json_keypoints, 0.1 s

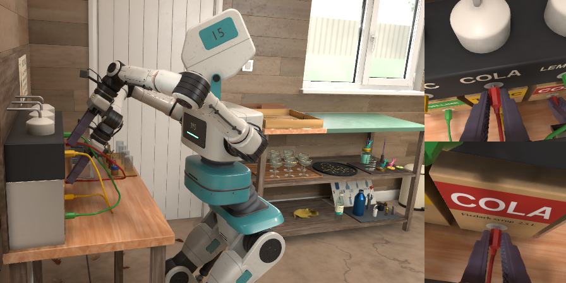R 554 -130 54, 55 -5 -83, -9 -100 0, 17. L 567 21 232, 56 -5 -83, -10 -99 -1, 17. Base. Camera 734 1327 551, -44 -87 -23, -90 44 6
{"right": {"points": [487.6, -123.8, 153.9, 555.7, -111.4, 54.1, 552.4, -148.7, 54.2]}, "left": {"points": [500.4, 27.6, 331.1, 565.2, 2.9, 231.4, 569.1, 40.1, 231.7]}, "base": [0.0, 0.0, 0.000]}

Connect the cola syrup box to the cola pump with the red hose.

{"right": {"points": [502.4, -124.9, 153.2, 572.5, -121.9, 55.4, 570.5, -142.2, 55.5]}, "left": {"points": [513.7, 27.6, 328.8, 582.4, 10.7, 231.3, 584.4, 30.7, 231.4]}, "base": [-0.2, 0.0, 0.000]}
